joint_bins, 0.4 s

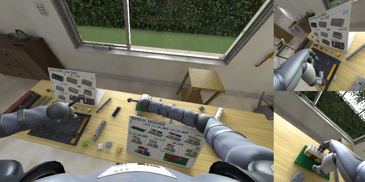R joints 41 20 -77 87 4 -74 85, 538 -53 81, 6 0 -100, 98 -20 6, 55, tips 15 12 124, 23 82 125, 6 81 125, -10 40 66, -22 40 59. L joints 49 81 -82 132 27 -84 113, 381 389 215, 1 0 -100, -65 -76 -1, 26, tips 16 -18 106, 16 -76 108, 6 -44 74, -10 -40 66, -22 -39 59. Torso joints 841. Base. Head 0 52. Camera 119 1 766, 63 0 -78, 0 -100 0

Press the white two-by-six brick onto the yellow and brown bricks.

126 128 127 129 126 127 129 143 128 128 128 128 127 128 128 128 128 128 128 128 128 128 128 128 128 128 128 128 128 128 71 128 128 128 128 128 128 128 128 128 128 128 128 128 128 128 128 128 128 128 128 128
